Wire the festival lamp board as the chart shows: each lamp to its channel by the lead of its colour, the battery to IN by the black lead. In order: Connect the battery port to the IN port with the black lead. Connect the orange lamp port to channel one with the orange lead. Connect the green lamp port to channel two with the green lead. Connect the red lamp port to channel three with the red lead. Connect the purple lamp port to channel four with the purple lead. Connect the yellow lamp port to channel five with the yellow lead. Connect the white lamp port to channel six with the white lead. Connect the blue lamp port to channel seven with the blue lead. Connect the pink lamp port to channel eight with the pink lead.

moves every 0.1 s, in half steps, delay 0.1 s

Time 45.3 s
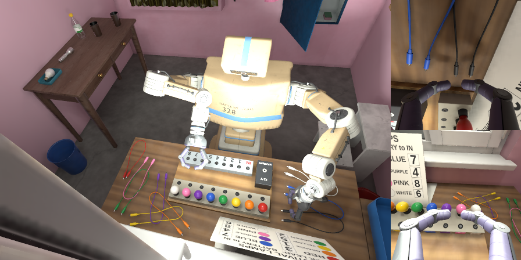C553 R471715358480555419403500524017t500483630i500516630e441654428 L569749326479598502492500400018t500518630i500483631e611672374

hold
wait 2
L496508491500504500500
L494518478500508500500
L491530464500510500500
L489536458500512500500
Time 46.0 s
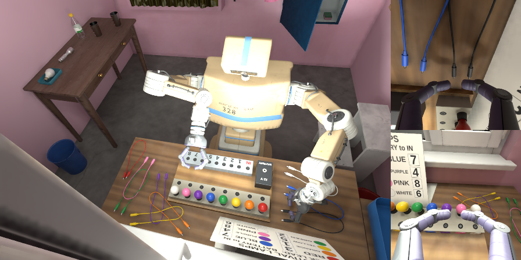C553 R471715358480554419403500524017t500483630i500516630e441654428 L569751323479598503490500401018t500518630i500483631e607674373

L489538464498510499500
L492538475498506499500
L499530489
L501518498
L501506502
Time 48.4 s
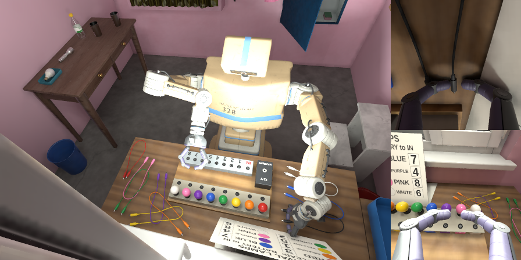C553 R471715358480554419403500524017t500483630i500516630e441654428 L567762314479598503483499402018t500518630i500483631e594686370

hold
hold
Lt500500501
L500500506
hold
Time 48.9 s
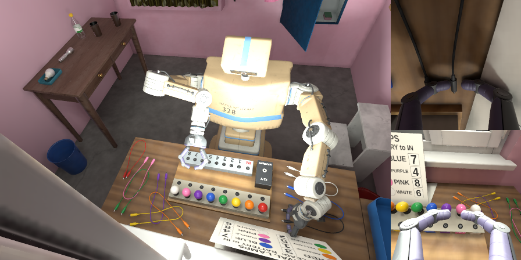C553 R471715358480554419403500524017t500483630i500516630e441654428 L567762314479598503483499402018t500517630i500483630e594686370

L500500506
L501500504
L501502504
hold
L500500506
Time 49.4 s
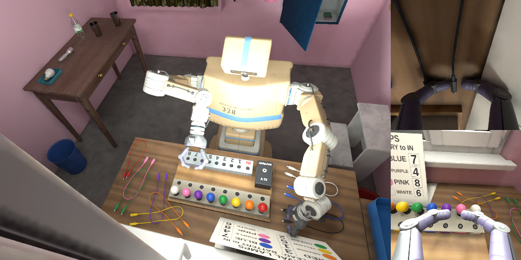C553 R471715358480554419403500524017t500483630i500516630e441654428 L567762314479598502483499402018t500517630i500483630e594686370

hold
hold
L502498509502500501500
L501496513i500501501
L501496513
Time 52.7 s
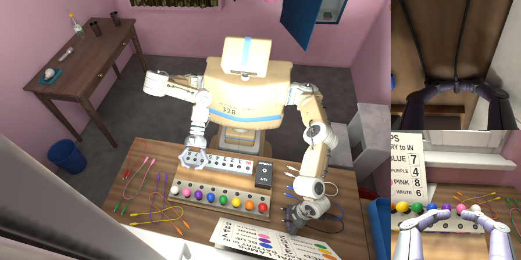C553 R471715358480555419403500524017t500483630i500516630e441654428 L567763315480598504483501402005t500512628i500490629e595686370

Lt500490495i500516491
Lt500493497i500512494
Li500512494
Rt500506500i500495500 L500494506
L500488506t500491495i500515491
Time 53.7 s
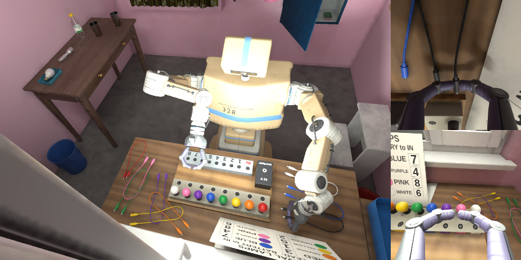C553 R471715358480554419403500524002t500490630i500510630e441654428 L567752317480598504482500402005t500512629i500490630e597678372

Rt500504500i500496500 L518394527480536489500t500489493i500517489
R502496501500498500500t500502498i500497498 L523404521472548482500t500487492i500520487e511432538
R507492496500492500500t500504497i500493496e486502507 L525408515464558478500t500488492i500519487
R516482486500480500500t500502498i500496498e469504516 L524416511461558475500t500488492i500520487
R530468473500462500500e439522521 L521416508456558472500i500519487e533444548
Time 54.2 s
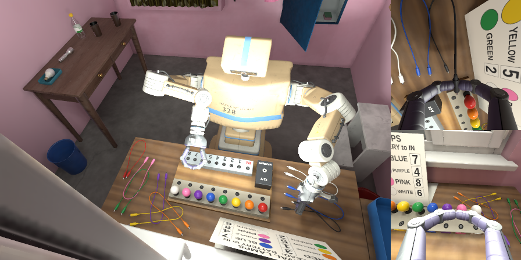C553 R472714357483555418402500520000t500493630i500506630e439654430 L572725322491598485445483418005t500511629i500490629e606655385

R539456463500450500500 L517416505454554471500t500492495i500514491e537454547
R543450454501442498500 L515414500450552470500t500493496i500512493e542462542
R540454459499446498500t500501499 L511412497448552471500e546468543
R529464470496460499500i500497498 L508410494448550471500e550480536
R517478484496476499500 L505406491445548473500e553492527
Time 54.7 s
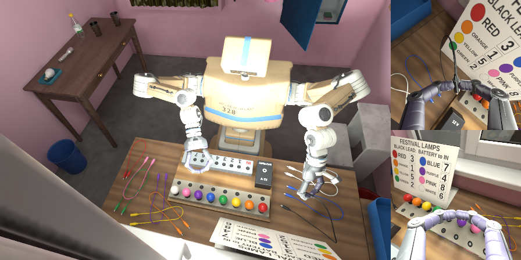C553 R481706348514556418401500483000t500493630i500506631e426661433 L576705321498587451413475458005t500512629i500490630e615646395

R508488494 L502400486445546475500e556500521
L496396482444546477500t500492495i500513492e558510516
L493386480442548478500t500490494i500516490e565526503
L491378479443548481500t500488493i500519488e570540492
Rt500501499i500498499 L493370480446548486500t500486491i500521485e568550485
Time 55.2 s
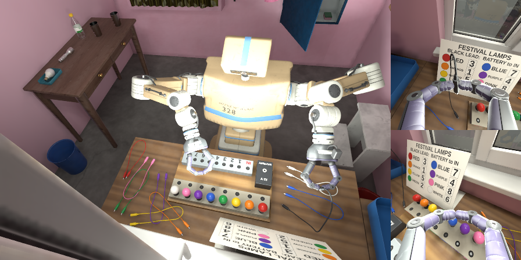C553 R484703346523554419404500473000t500492630i500506630e424664434 L575679316486555418401488509005t500512629i500490630e631647401

L496368484453548491500t500485490i500523483e560548491
L503364490459548499500t500483488i500526480e552540499
L504366499465548507500e541530503
L506370508473550516500t500483488i500527480
L490390516480544520500
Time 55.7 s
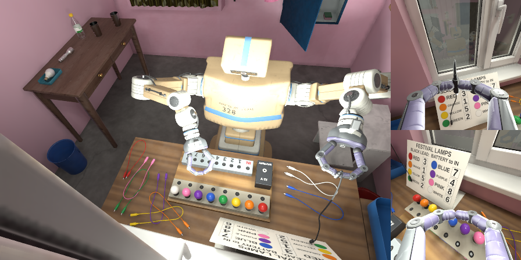C553 R484703346523554419404500473000t500492630i500506630e424664434 L574641312448520417416505553004t500511629i500490630e646657400

L459416520489532520500
L417444523494520515500
L384470523497510510500t500484489i500525481
L366484520t500487492i500521486
L362488521t500491495i500516491
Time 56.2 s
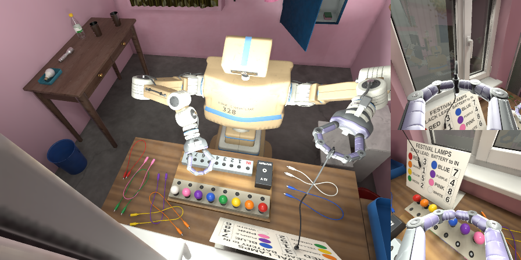C553 R484703345523554419404500473000t500492630i500506630e424664434 L556625317431507428428500570004t500511629i500490630e636653396

L362488521i500515491
L361488523t500489494i500517489
L359490522t500487492i500520486
L357490522t500485490i500522483
L366488520t500484489i500525481
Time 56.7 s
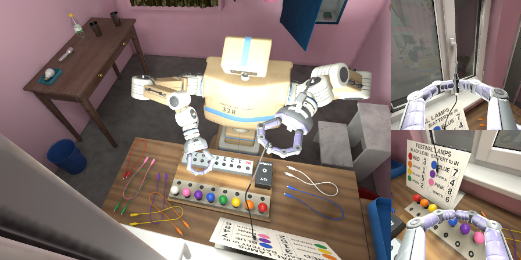C553 R484703346523554419404500473000t500492630i500506630e424664434 L524623321430507429428500570004t500511630i500490630e615646395

L379488519t500482487i500527478e375494525
L405490516
L437492512
L469494506
Lt500484489i500525480
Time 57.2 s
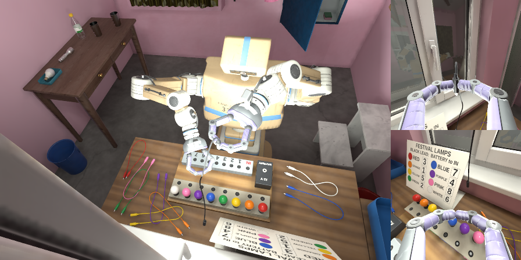C553 R483703346523554419404500473000t500492630i500506630e424664434 L495622325430507429428500570004t500511629i500490630e585645401

Lt500488492i500521485
Lt500491495i500516490
Rt500501499 L503498503t500493496i500514492
hold
Lt500492495i500514491
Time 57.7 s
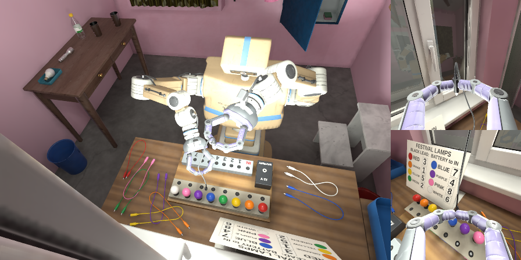C553 R483703346523554419404500473000t500492630i500506630e424664434 L494621325430507428428500570005t500511630i500490631e584645401

R504498501 L506498502
hold
L506498502
hold
hold
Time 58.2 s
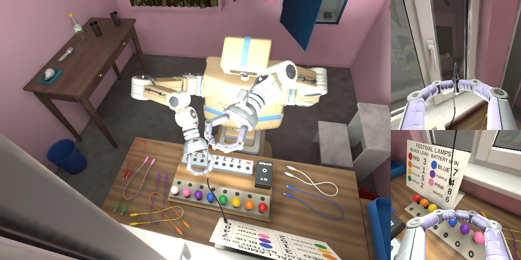C553 R484703345523554419404500473000t500492630i500506630e424664434 L495622325431507428428500570005t500511630i500490631e585645401

hold
hold
hold
hold
hold
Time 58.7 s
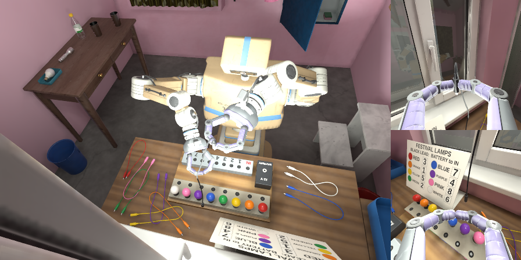C553 R484703345523554419404500473000t500492630i500506630e424664434 L495622325431507428428500570005t500511630i500490631e585645401

hold
hold
hold
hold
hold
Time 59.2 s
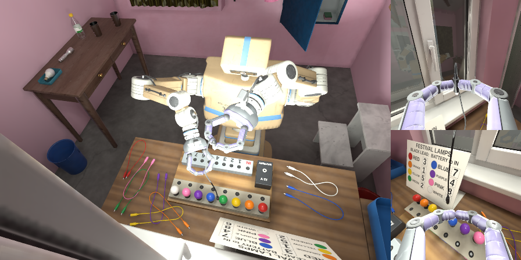C553 R484703345523554419404500473000t500492630i500506630e424664434 L495622325431507428428500570005t500511630i500490631e585645401

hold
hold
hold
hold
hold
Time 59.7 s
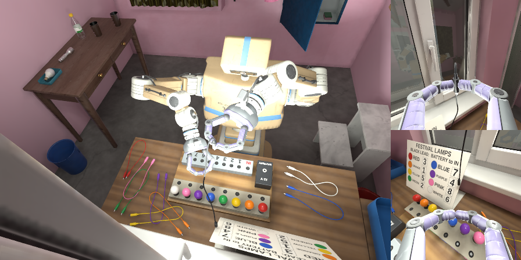C553 R484703345523554419404500473000t500492630i500506630e424664434 L495622325431507428428500570005t500511630i500490631e585645401

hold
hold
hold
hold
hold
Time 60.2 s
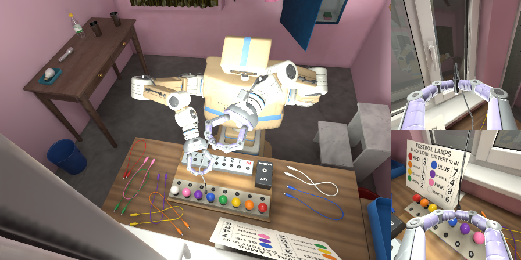C553 R484703345523554419404500473000t500492630i500506630e424664434 L495622325431507428428500570005t500511630i500490631e585645401

Rt500502499
hold
hold
hold
hold
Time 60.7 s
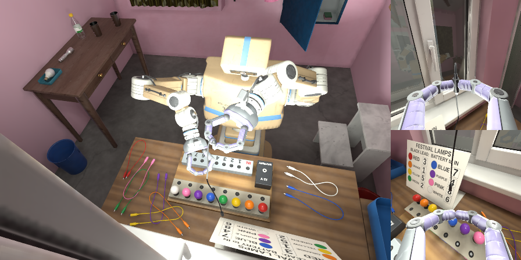C553 R484703345523554419404500473000t500492630i500506630e424664434 L495622325431507428428500570005t500511630i500490631e585645401

hold
hold
hold
hold
Rt500501499
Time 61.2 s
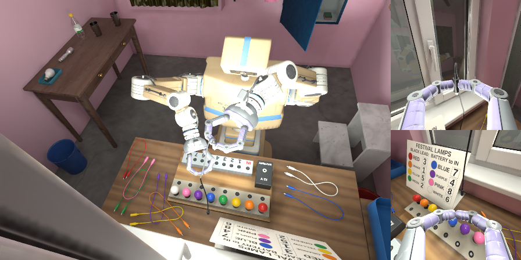C553 R484703345523554419404500473000t500492630i500506630e424664434 L495622325431507428428500570005t500511630i500490631e585645401

hold
hold
hold
hold
hold
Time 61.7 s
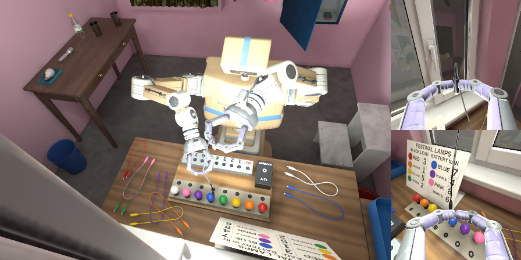C553 R484703345523554419404500473000t500492630i500506630e424664434 L495622325431507428428500570005t500511630i500490631e585645401

hold
hold
hold
hold
hold
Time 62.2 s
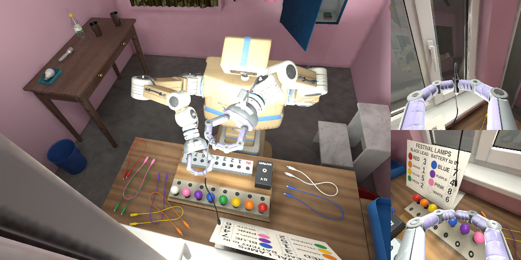C553 R484703345523554419404500473000t500492630i500506630e424664434 L495622325431507428428500570005t500511630i500490631e585645401

hold
hold
hold
hold
hold
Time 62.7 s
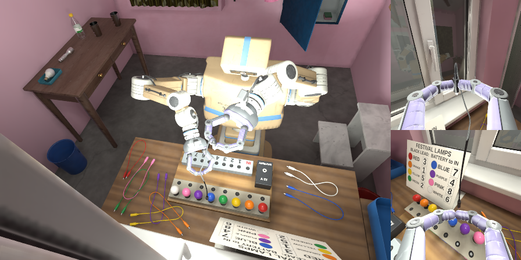C553 R484703345523554419404500473000t500492630i500506630e424664434 L495622325431507428428500570005t500511630i500490631e585645401

Rt500502499
hold
hold
hold
hold
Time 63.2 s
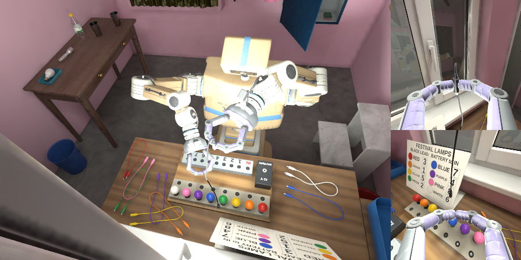C553 R484703345523554419404500473000t500492630i500506630e424664434 L495622325431507428428500570005t500511630i500490631e585645401

hold
hold
hold
hold
hold
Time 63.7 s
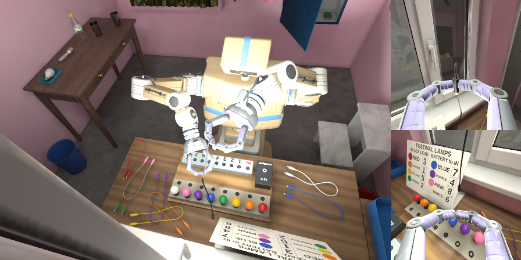C553 R484703345523554419404500473000t500492630i500506630e424664434 L495622325431507428428500570005t500511630i500490631e585645401

Rt500501499
hold
hold
hold
B497502500
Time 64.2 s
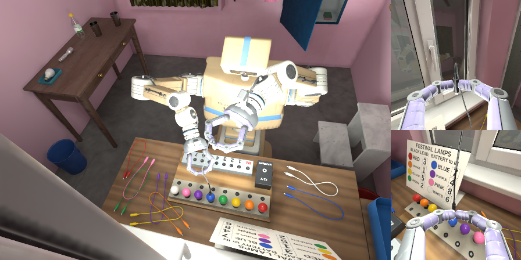C553 R484703345523554419404500473000t500492629i500506630e424664434 L495622325431507428428500570005t500511630i500490631e585645401

B488506500
B476512500
B464518500
B454524500
R505496503 B447527500
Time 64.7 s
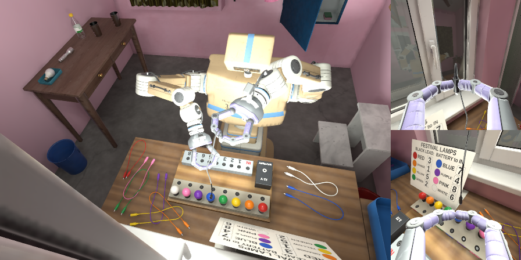C553 R492703355523554419404500473000t500492629i500506630e434663445 L503621335431507428428500570005t500511630i500490631e596644413

L504500501 B443529500
B441529500
B444528500
B448526500
B457522501
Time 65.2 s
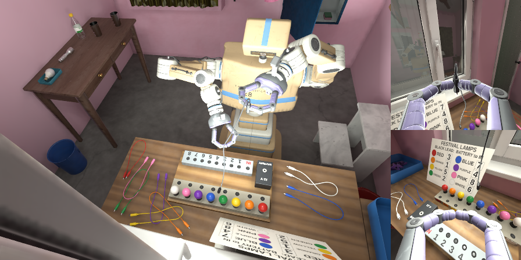C553 R511703377523554419404500473000t500492629i500506630e451664465 L522622357430507428428500570005t500511630i500490631e612645432

B466517501
B480510500
Rt500502499
hold
hold
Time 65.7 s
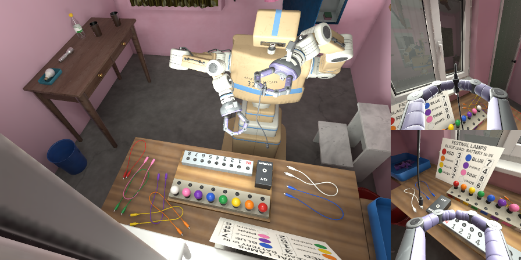C553 R522703389523554419404500473000t500492629i500506630e462664477 L533622369431507428428500570005t500511630i500490631e622645444

hold
hold
hold
hold
L503498503
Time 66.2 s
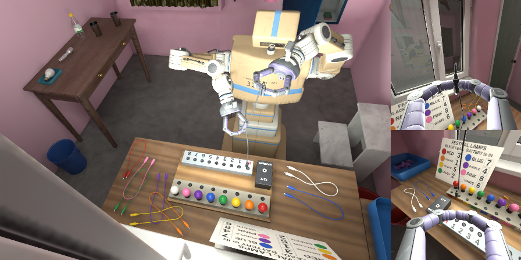C553 R522703389523554419404500473000t500492629i500506630e462664477 L533621369431507428428500570005t500511630i500490631e623645444

hold
hold
hold
hold
hold
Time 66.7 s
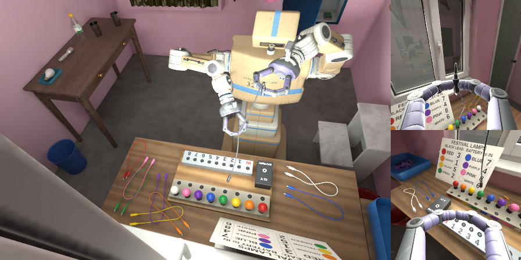C553 R522703389523554419404500473000t500492629i500506630e462664477 L533621369431507428428500570005t500511630i500490631e623645444

hold
hold
hold
hold
hold
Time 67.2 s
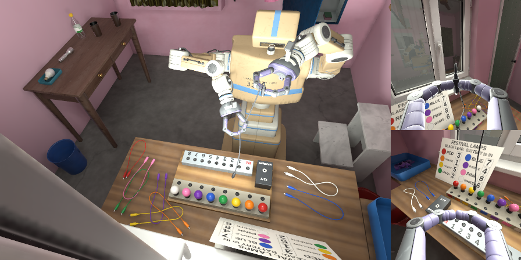C553 R522703389523554419404500473000t500492629i500506630e462664477 L533621369431507428428500570005t500511630i500490631e623645444

hold
hold
Rt500501499
hold
hold
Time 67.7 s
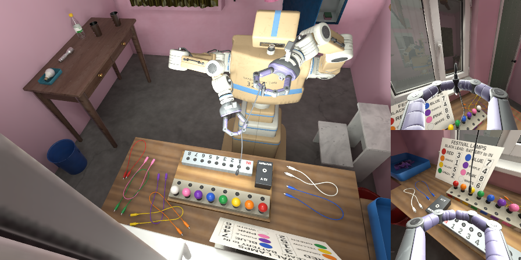C553 R522703389523554419404500473000t500492629i500506630e462664477 L533621369431507428428500570005t500511630i500490631e623645444

hold
hold
hold
hold
hold
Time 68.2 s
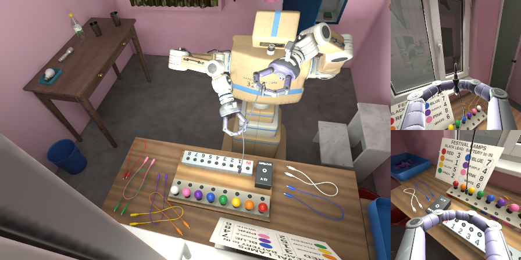C553 R522703389523554419404500473000t500492629i500506630e462664477 L533621369431507428428500570005t500511630i500490631e623645444

hold
hold
hold
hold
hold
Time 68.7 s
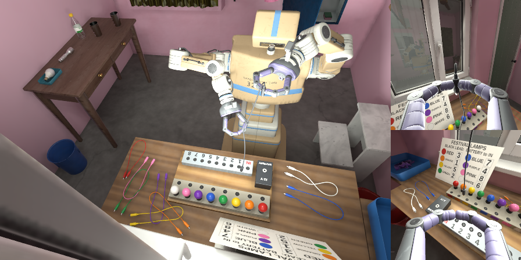C553 R522703389523554419404500473000t500492629i500506630e462664477 L533621369431507428428500570005t500511630i500490631e623645444

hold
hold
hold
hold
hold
